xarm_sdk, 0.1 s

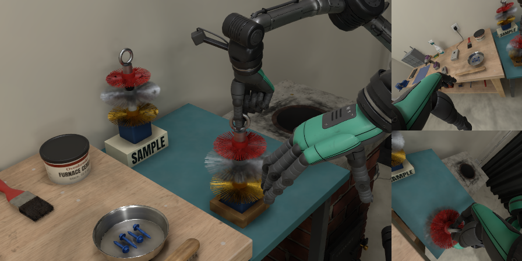R 526 13 240, 11 34 -93, -25 -90 -36, 1, tips 12 35 124, 16 57 125, 7 45 63, -10 43 56, -22 42 51. L 362 404 384, 0 0 -100, -100 0 0, 96, tips 15 12 123, 21 -106 124, 4 -106 125, -13 -107 122, -28 -104 102. Base. Camera 379 930 793, 22 -82 -52, -97 -23 -5
right.set_servo_cartesian([525.7, 13.5, 239.6, -159.0, -0.8, -15.5])
right.set_gripper_position(6)
right.move_thumb(12.5, 35.2, 124.2)
right.move_index(16.4, 56.8, 124.6)
right.move_middle(6.6, 45.0, 63.1)
right.move_ring(-10.4, 42.5, 56.1)
right.move_little(-21.9, 41.9, 51.0)
left.set_servo_cartesian([361.7, 404.0, 384.5, 179.9, -0.2, -90.0])
left.set_gripper_position(850)
left.move_thumb(15.1, 12.0, 123.1)
left.move_index(21.1, -105.7, 124.2)
left.move_middle(4.0, -106.2, 125.3)
left.move_ring(-12.5, -106.9, 121.5)
left.move_little(-28.1, -104.4, 102.2)
base.move(0.0, 0.0, 0.0)

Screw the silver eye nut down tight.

right.set_servo_cartesian([524.7, 13.2, 240.3, -158.3, -0.7, -24.6])
right.set_gripper_position(3)
right.move_thumb(14.5, 48.2, 120.2)
right.move_index(18.4, 45.7, 120.6)
right.move_middle(6.6, 45.0, 64.2)
right.move_ring(-10.4, 42.6, 56.9)
right.move_little(-21.0, 41.1, 51.8)
left.set_servo_cartesian([361.3, 403.3, 385.2, 180.0, -0.2, -90.0])
